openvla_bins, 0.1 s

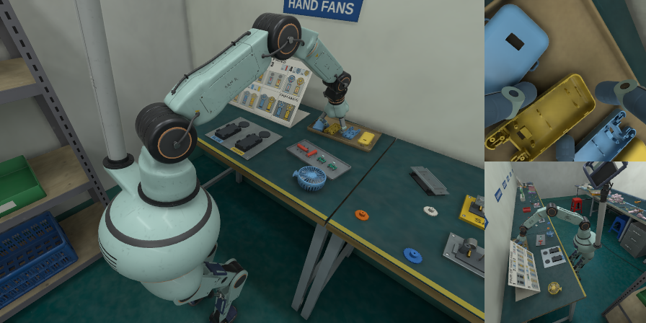R 415 -162 1069, 31 53 79, 92 3 -38, 58, tips 0 -36 146, 32 19 146, -32 19 146. Base. Camera 572, 0 -78 -63

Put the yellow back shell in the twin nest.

128 128 128 128 128 128 88 128 128 128 128 128 128 128 128 128 128 128 128
